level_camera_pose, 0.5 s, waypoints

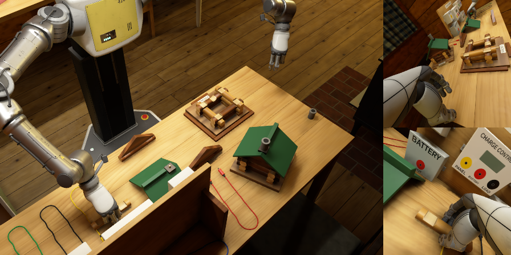R -277 1175 587, 0 100 0, 65 0 -76, 23, tips 15 28 134, 26 68 136, 7 68 136, -11 44 72. L 357 1052 1242, 0 100 0, 12 0 99, 37, tips 14 -24 134, 26 -77 136, 7 -77 135, -11 -44 71. Base. Camera 1194, 0 77 64, 100 0 0
R431794397500600500565500424023t500500500i500500500m500500500r500500500 L589763561500600500512500599037t500500500i500500500m500500500r500500500 B500500500

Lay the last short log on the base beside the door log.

R431794397500600500565500424005t504538485i497480493m499484492r500500495 Lt500500499m500499500
